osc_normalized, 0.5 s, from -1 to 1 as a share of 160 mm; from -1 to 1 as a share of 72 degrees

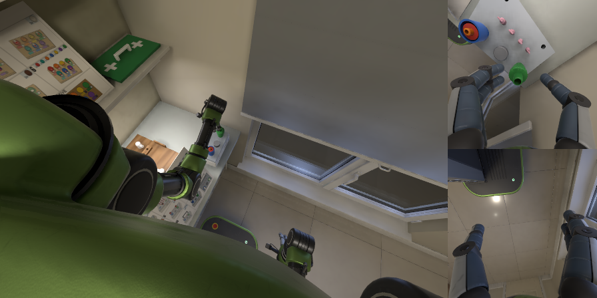R 152 -220 69, 11 0 -99, 99 0 11, 126, tips 0 -75 146, 12 74 147, -12 74 147. L 585 320 210, 0 0 -100, 72 70 0, 59, tips 0 39 145, 12 -37 146, -12 -38 146. Base. Head 25 62. Camera 91 27 991, 42 20 -88, 42 -91 0

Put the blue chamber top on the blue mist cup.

[0.000, 0.000, 0.000, 0.000, 0.000, 0.000, -1.00, 0.000, 0.000, 0.000, 0.000, 0.000, 0.000, 0.000, 0.000, 0.000, -0.528, 0.687, -0.070, 0.002, 0.000, 0.160, 0.05, 0.000, 0.000, 0.000, 0.000, 0.000, 0.000, 0.000, 0.000, 0.000, 0.000, 0.000, 0.000, 0.000, 0.000]
